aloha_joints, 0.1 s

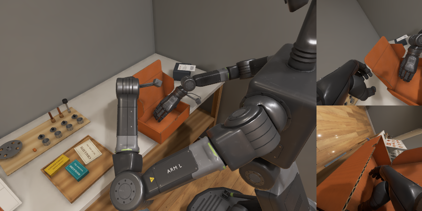R joints 48 30 -71 82 71 -37 -62, 507 -42 837, 46 5 -89, -5 100 3, 89, tips 15 -6 124, 21 99 125, 4 98 125, -13 99 122, -28 97 106. L joints 46 48 -35 114 62 -63 12, 496 162 1097, 22 -22 -95, -77 55 -31, 29, tips 15 -25 124, 21 -69 125, 4 -69 125, -13 -69 122, -28 -71 109. Torso joints 381. Base. Camera -68 613 1639, 53 -56 -64, -75 -66 -5
[0.802, 0.838, -0.603, 1.993, 1.077, -1.106, 0.212, 0.30, 0.015, -0.025, 0.124, 0.021, -0.069, 0.125, 0.004, -0.069, 0.125, -0.013, -0.069, 0.122, -0.028, -0.071, 0.109, 0.833, 0.520, -1.233, 1.439, 1.241, -0.652, -1.080, 0.93, 0.015, -0.006, 0.124, 0.021, 0.099, 0.125, 0.004, 0.098, 0.125, -0.013, 0.099, 0.122, -0.028, 0.097, 0.106, 0.381, 0.000, 0.000, 0.000]

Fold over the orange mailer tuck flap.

[1.004, 0.713, -0.670, 1.948, 0.991, -1.360, 0.416, 0.32, 0.015, -0.024, 0.124, 0.021, -0.070, 0.125, 0.004, -0.069, 0.125, -0.013, -0.070, 0.122, -0.028, -0.072, 0.109, 0.820, 0.508, -1.244, 1.401, 1.268, -0.646, -1.122, 0.77, 0.023, 0.007, 0.126, 0.025, 0.096, 0.126, 0.004, 0.098, 0.125, -0.013, 0.099, 0.122, -0.028, 0.098, 0.105, 0.380, 0.000, 0.000, 0.000]
